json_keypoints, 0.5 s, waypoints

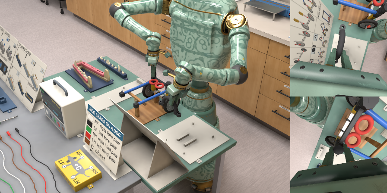R 313 -102 192, 0 0 -100, 82 57 0, 30. L 526 231 259, -4 -32 -95, -99 12 0, 17. Base. Camera 1557 1097 1202, -58 -59 -56, -71 71 -2
{"right": {"points": [313.1, -102.4, 312.1, 292.6, -116.6, 192.0, 334.1, -87.9, 192.2]}, "left": {"points": [531.2, 270.3, 372.2, 507.8, 233.6, 258.8, 544.7, 229.2, 258.8]}, "base": [0.0, 0.0, 0.000]}

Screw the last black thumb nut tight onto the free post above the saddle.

{"right": {"points": [313.1, -102.9, 311.8, 304.3, -98.1, 191.8, 322.2, -107.7, 191.8]}, "left": {"points": [531.1, 269.9, 372.5, 516.3, 232.2, 259.1, 536.1, 229.8, 259.1]}, "base": [-0.1, 0.0, 0.000]}
